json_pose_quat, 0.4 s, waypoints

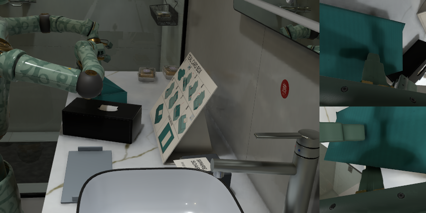R 494 -13 86, 22 55 -80, 23 -83 -51, 0. L 551 0 112, 5 -54 -84, 5 -84 54, 0. Base. Camera -17 -1657 658, 43 82 -37, 89 -45 5
{"right": {"position": [0.494, -0.013, 0.086], "rotation": [0.280, -0.947, -0.078, -0.138], "gripper": 0.000}, "left": {"position": [0.551, 0.000, 0.112], "rotation": [0.282, 0.959, 0.031, 0.014], "gripper": 0.000}, "base": [0.000, 0.000, 0.000]}

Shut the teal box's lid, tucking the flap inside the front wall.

{"right": {"position": [0.486, -0.014, 0.086], "rotation": [0.280, -0.947, -0.077, -0.137]}, "left": {"position": [0.546, 0.000, 0.098], "rotation": [0.281, 0.959, 0.029, 0.013]}}
